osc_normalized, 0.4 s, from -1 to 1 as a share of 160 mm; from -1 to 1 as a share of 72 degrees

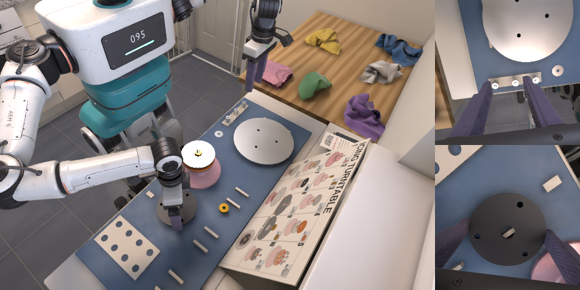R 450 -183 33, 0 0 -100, -74 67 0, 120. L 380 269 186, 0 0 -100, 6 -100 0, 50. Base. Camera 735 -376 746, -38 49 -78, 76 65 4

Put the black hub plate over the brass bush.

[-0.001, 0.001, 0.143, -0.003, 0.000, 0.000, -0.69, 0.000, 0.000, 0.000, 0.000, 0.000, 0.000, 0.22, 0.000, 0.000, 0.000]
